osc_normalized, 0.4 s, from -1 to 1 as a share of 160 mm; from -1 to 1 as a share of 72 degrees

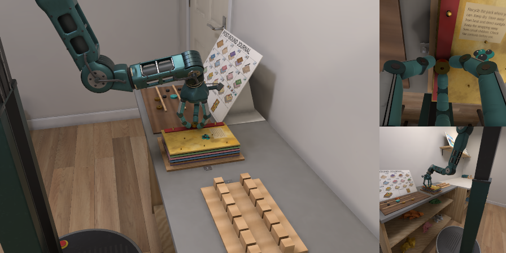R 474 23 76, 0 -1 -100, -40 -92 1, 26, tips 0 -22 152, 18 10 152, -18 11 152. Base. Camera 212 -948 630, 21 84 -49, 97 -25 0

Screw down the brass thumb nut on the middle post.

[0.000, 0.007, 0.001, 0.002, 0.002, 0.546, 0.91, 0.000, 0.019, -0.001, -0.003, -0.002, -0.004, 0.019, -0.013, -0.006, 0.000, 0.000, 0.000]
